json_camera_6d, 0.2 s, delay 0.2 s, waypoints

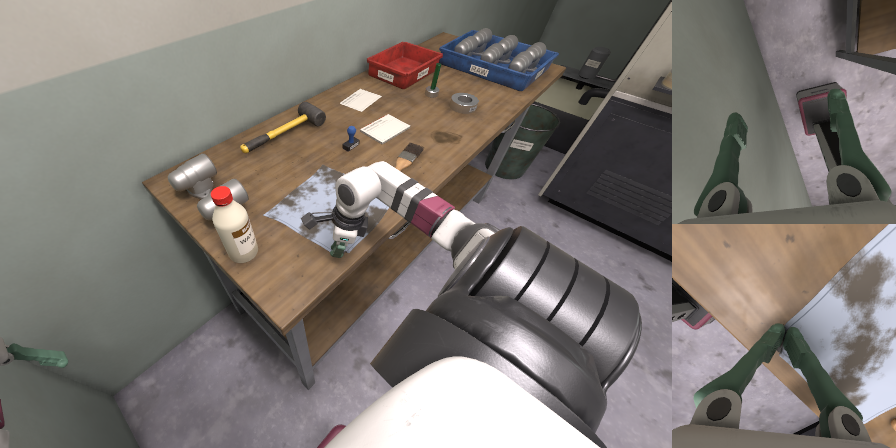R 3 62 749, -17 61 77, 10 -77 63, 2. L -517 264 508, 0 64 77, 69 -55 46, 100. Camera 627, 0 -65 -76
{"right": {"position": [0.003, 0.062, 0.749], "rotation": [-0.980, -0.186, -0.074, 0.098, -0.768, 0.633], "gripper": 0.002}, "left": {"position": [-0.517, 0.264, 0.508], "rotation": [-0.723, -0.530, 0.443, 0.691, -0.554, 0.464], "gripper": 0.100}}

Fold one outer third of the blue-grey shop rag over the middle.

{"right": {"position": [0.004, 0.046, 0.762], "rotation": [-0.980, -0.185, -0.075, 0.094, -0.759, 0.644], "gripper": 0.005}, "left": {"position": [-0.517, 0.261, 0.512], "rotation": [-0.723, -0.528, 0.446, 0.691, -0.552, 0.467], "gripper": 0.100}}
